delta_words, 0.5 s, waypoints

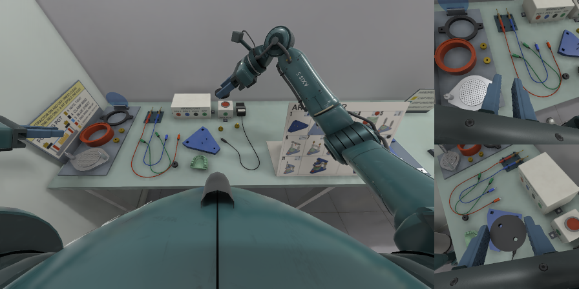R 19 281 463, -66 73 18, 27 1 96, 52. L -474 311 289, 29 72 64, 91 0 -42, 17. Base. Head 0 52. Camera 543, 0 79 62, 100 0 0

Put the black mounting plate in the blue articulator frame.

R left 74 down 170 near 36 ccw 27 close 11 B500500500
